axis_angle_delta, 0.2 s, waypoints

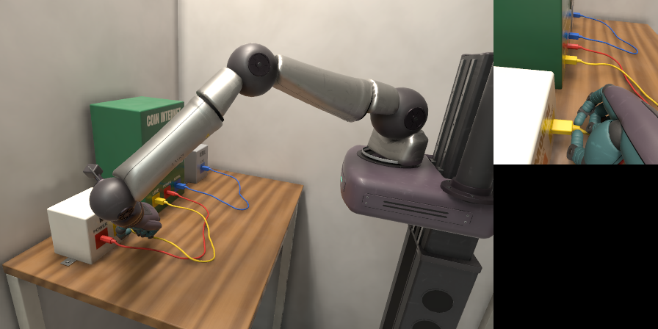R 627 229 38, 50 -10 -86, -25 -97 -3, 0, tips 15 37 104, 19 58 107, 6 43 68, -10 41 61, -21 40 54. Camera 181 748 464, 27 -90 -34, -95 -31 6

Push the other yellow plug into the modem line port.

position: -0.2 0.0 0.0; gripper: 1.3; thumb: 0.3 -1.1 0.3; index: -0.2 0.8 0.1; middle: 0.0 0.1 0.3; ring: 0.0 0.0 0.1; little: -0.1 -0.1 0.3
